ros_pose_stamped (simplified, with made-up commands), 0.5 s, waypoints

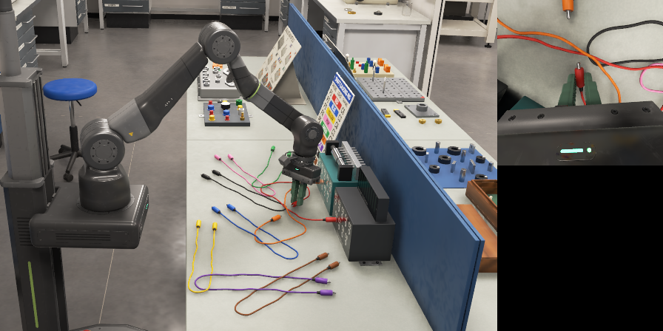R 631 73 885, -8 -9 -99, -73 68 0, 13. Base. Camera 420 -1662 1786, 3 91 -41, 100 -2 3
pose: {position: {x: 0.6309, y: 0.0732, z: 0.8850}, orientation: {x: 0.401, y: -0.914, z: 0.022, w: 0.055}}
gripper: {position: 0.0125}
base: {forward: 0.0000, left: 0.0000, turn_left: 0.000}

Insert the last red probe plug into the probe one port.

pose: {position: {x: 0.6377, y: 0.1128, z: 0.9523}, orientation: {x: 0.695, y: -0.717, z: 0.041, w: 0.042}}
gripper: {position: 0.0004}
